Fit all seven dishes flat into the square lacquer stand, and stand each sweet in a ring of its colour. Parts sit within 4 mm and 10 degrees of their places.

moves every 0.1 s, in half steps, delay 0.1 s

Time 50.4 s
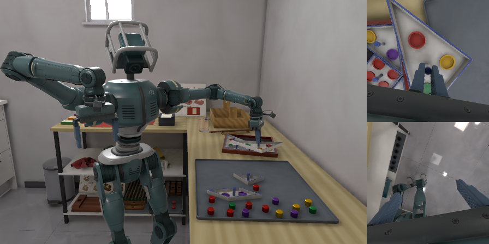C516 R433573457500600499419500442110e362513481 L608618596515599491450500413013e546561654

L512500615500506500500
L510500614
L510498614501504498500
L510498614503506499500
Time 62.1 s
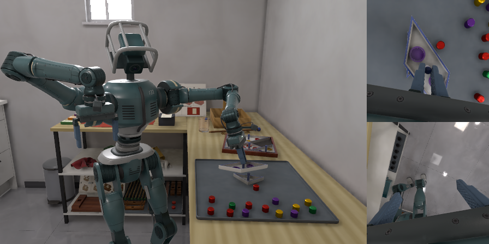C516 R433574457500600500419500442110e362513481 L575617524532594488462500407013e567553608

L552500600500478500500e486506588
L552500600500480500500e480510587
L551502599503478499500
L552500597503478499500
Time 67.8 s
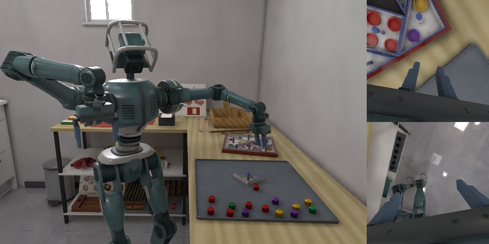C516 R433574457500600499419500442110e362513481 L609623584517598513557501418033e557558640

L450500399494498506500
Re500500500 L450500399496498507500e527484439
L451500398497496505500e528482430
L453498399497496505500e525484428
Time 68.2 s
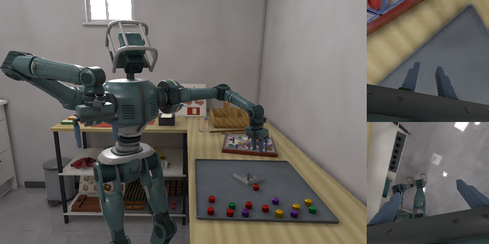C516 R433574457500600499419500442110e362513481 L599623565514598511558501419033e563556627

L452500400496496507500e520488427
L452500400496496507500
L450502399495498504500
L452508400495498504500
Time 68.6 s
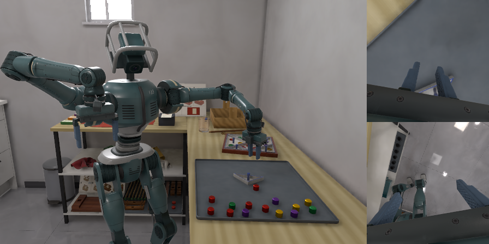C516 R433574457500600499419500442110e362513481 L589623543510599509560501420033e567554610

L454516402494496506500
L462526419
L474534448498498503500
L487530473
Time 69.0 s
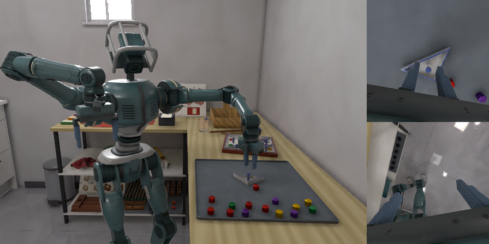C516 R433574457500600499419500442110e362513481 L581628526507600507562501422033e567555595

hold
L499502497
hold
hold
L499508502
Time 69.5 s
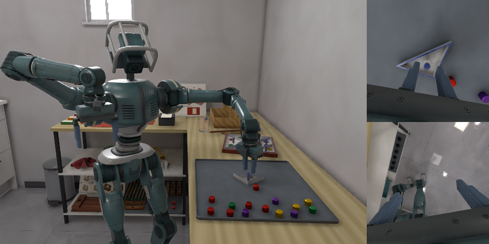C516 R433573457500600499419500442110e362513481 L580630525506600506562501422033e567556594

L499516502
L499522502
L500524500500500500490
L500518500
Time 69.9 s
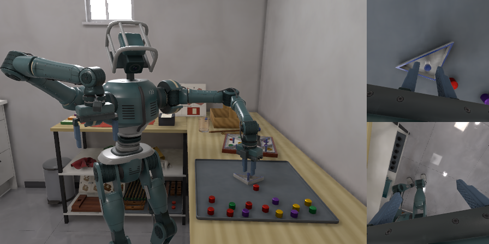C516 R433573457500600499419500442110e362513481 L580634525506600506562501422033e567558593

L500512500
hold
hold
L500500500498500499477
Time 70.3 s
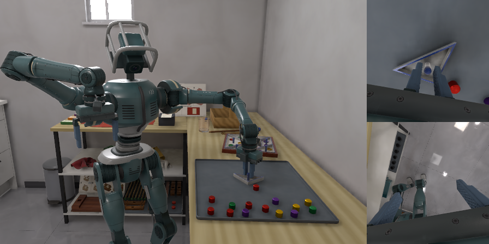C516 R433574457500600499419500442110e362513481 L580636525506600506562501422023e567559593

hold
hold
hold
hold
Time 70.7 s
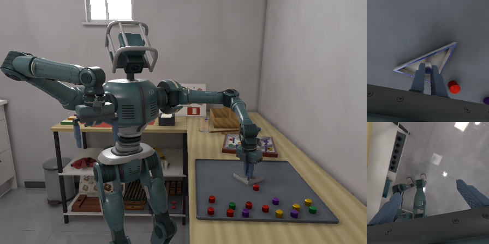C516 R433574457500600499419500442110e362513481 L580636525507600506562500422012e567559593

hold
L502476501500502500500
L503450507e501474510
L510428525500510500500
L520424551500520500500
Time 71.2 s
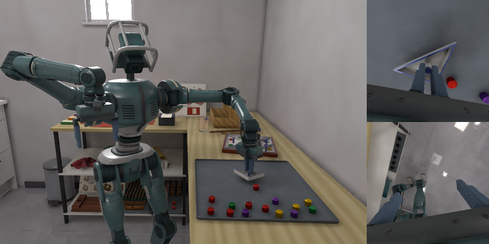C516 R433573457500600500419500442110e362512481 L581627527507600505559500420012e567554597

L529440578502530501500
L533464593502536501500
L536484599500538500500
L537494602500538500500
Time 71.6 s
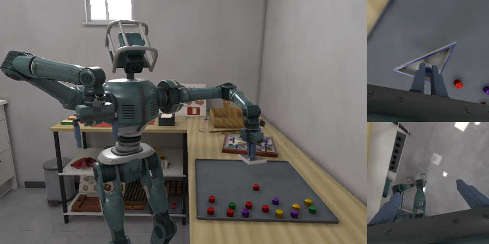C516 R433574457500600500419500442110e362513481 L588618546508600503538500407012e566553616

L535500601500538500500
L535500601500538500500
L536500599500540500500
L538500600500540500500
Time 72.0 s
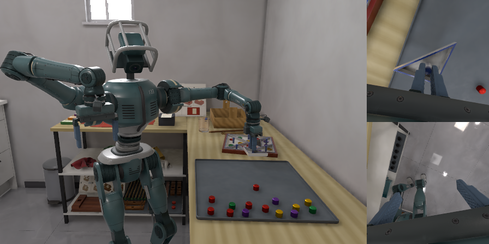C516 R433574457500600500419500442110e362513481 L595618567508600501510500401012e559557635

L537500602501540498500
L537500602501538498500
L538500600500538500500
L536500599500540500500e463518543
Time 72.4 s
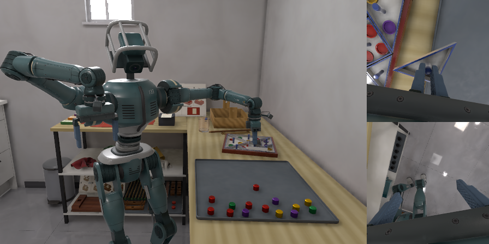C516 R433573457500600500419500442110e362513481 L603618589507600498482499402012e551560648

L537500602501540498500e465522539
L535500601501540498500
L537500602502540501500
L538500600502540501500
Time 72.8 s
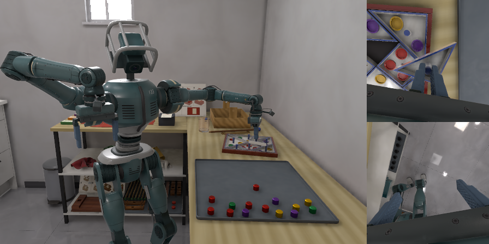C516 R433573457500600499419500442110e362513481 L612618613506600495451499413012e545563655

L537504602501540498500
L535508601501538498500
L535522598501538498500e497506501
L532536587501536498500
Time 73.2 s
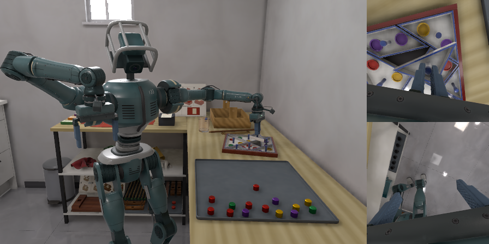C516 R433573457500600499419500442110e362513481 L618620632505600493432498427012e543564657

L522546562500524500500
L511546531502512501500
L505530510503506499500
L502510501
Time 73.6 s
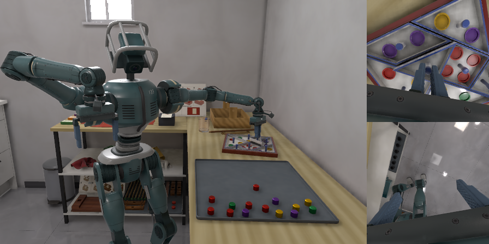C516 R433573457500600499419500442110e362513481 L621629640504600493423499436012e546563654

hold
hold
L498504499
L497510501
